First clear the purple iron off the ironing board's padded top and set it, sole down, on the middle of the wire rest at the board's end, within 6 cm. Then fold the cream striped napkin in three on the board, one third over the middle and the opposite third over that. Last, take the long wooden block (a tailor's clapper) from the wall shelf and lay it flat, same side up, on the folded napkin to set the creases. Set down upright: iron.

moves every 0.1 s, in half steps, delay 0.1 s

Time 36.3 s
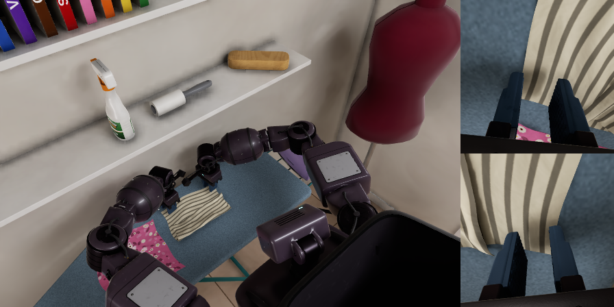C547 R471773465500600499426500568025e556709466 L433775439500600500574500433028e414701359

R500518500502498499500 L502518499
R502526499 L502524499
R500524500 L502522499
R500514500 L500514500
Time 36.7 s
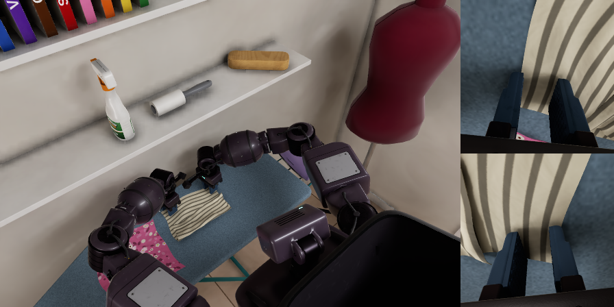C547 R471777465500600500426500567025e555711466 L434779439500600500574500433028e414703360

R502512499 L500510500
L498508501
hold
hold
R502510499500500500492 L500508500498500501490
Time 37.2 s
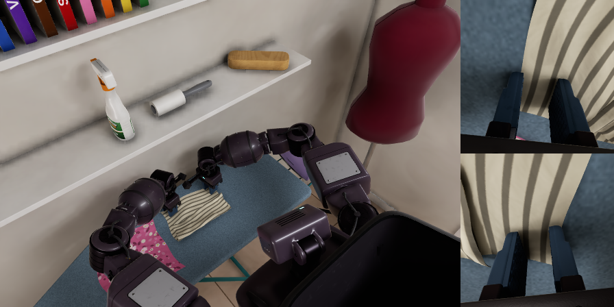C547 R471777465500600501426499567025e555711465 L434779439500600500574500433028e415703360

R502508499
R503508498499500498490 L501506497500500500490
R502506496 L501504497
L501504497499500498490
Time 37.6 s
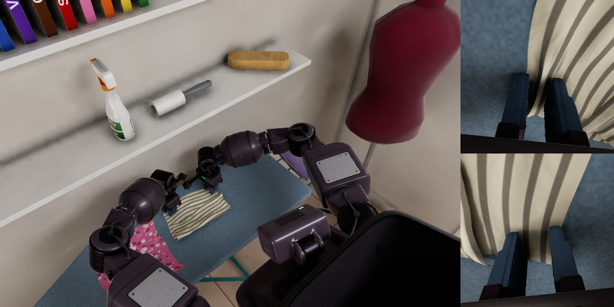C547 R471777464500600500426500567016e556711466 L434779439500600500574500433019e414703360

R503506498500500500492 L501504497497500499491
R504504495500500500492 L502504496498500501495
L501504494
R503506498499500498495 L501504494500500500495
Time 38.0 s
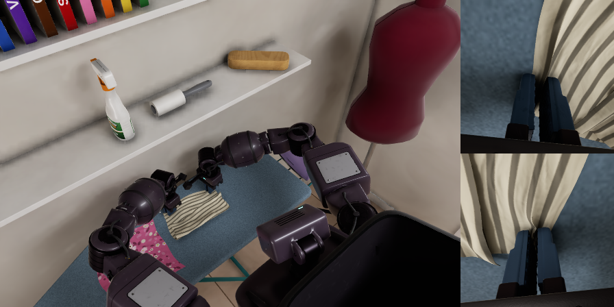C547 R471777464499600500426499567006e556711466 L434779439500600500574500433009e414703360

R503506498 L501504494
R503506498
hold
hold
hold
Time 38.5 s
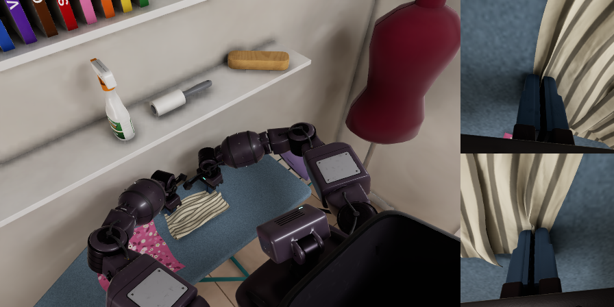C547 R471777463499600500426499567002e556711466 L435779438500600500574500433002e414703359

hold
R503502501507500503500 L499502498505500504500
R503500501514500508500 L499498498513500509500
R501494502523500514500 L500492500522500517500
R500486500529500520500 L500486500528500522500
R500482500533500522500 L502480499531500523500
